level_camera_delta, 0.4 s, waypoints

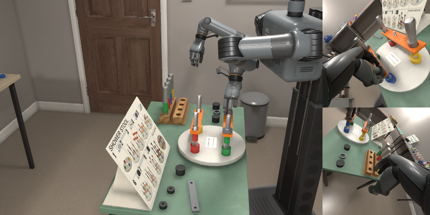R 202 683 1888, 0 100 0, -53 0 -85, 49, tips 16 14 123, 27 80 124, 6 80 125, -13 40 67. L 301 750 1412, -1 100 -1, 30 1 95, 34, tips 17 -21 124, 26 -71 125, 6 -71 124, -14 -43 56. Base. Camera 916, -1 46 89, 100 3 0

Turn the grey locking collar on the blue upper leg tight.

R500500500500500500501t500500500i500501500m500500499r500500500 L500499499501451500510t500507500i500494500m500494500r500501504 B500500500
